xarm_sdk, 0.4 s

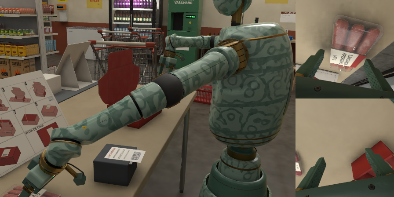R 472 -266 152, 17 19 -97, -75 66 0, 82. L 522 716 22, 58 5 -81, -10 100 0, 82. Base. Camera -4 1207 502, 34 -89 -29, -93 -37 2
right.set_servo_cartesian([471.8, -266.3, 152.1, -179.9, 14.5, -131.0])
right.set_gripper_position(637)
left.set_servo_cartesian([521.7, 715.6, 22.1, -179.7, 35.4, -174.3])
left.set_gripper_position(636)
base.move(0.0, 0.0, 0.0)

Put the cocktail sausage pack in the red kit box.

right.set_servo_cartesian([471.9, -266.4, 152.0, -180.0, 14.5, -131.0])
left.set_servo_cartesian([524.6, 715.7, 17.1, -179.9, 35.5, -174.2])
base.move(0.1, 0.0, 0.0)
